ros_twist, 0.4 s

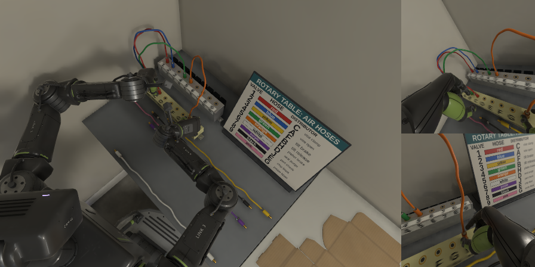R 591 79 82, 49 46 -75, 64 -77 -5, 10, tips 15 29 124, 15 65 126, 7 42 70, -10 41 62, -22 40 56. L 562 209 226, 17 -5 -98, -79 -60 -11, 13, tips 15 -27 124, 15 -67 125, 6 -43 74, -10 -40 66, -22 -39 59. Base. Camera 191 -238 1034, 35 23 -91, 57 -82 1

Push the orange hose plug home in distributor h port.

right_twist: {linear: {x: 0.012, y: 0.001, z: 0.005}, angular: {x: -0.01, y: -0.03, z: 0.00}}
right_gripper: {position: 0.001}
right_thumb: {thumb_x: 0.000, thumb_y: 0.017, thumb_z: 0.000}
right_index: {index_x: 0.002, index_y: -0.024, index_z: -0.002}
right_middle: {middle_x: -0.001, middle_y: 0.003, middle_z: 0.005}
right_ring: {ring_x: 0.000, ring_y: -0.001, ring_z: 0.003}
right_little: {little_x: 0.002, little_y: -0.003, little_z: 0.008}
left_twist: {linear: {x: 0.000, y: 0.000, z: 0.000}, angular: {x: 0.00, y: 0.00, z: 0.00}}
left_gripper: {position: 0.014}
left_thumb: {thumb_x: 0.000, thumb_y: 0.000, thumb_z: 0.000}
left_index: {index_x: 0.000, index_y: 0.000, index_z: 0.000}
left_middle: {middle_x: 0.000, middle_y: 0.000, middle_z: 0.000}
left_ring: {ring_x: 0.000, ring_y: 0.000, ring_z: 0.000}
left_little: {little_x: 0.000, little_y: 0.000, little_z: 0.000}
cmd_vel: {linear: {x: 0.000, y: 0.000}, angular: {z: 0.000}}
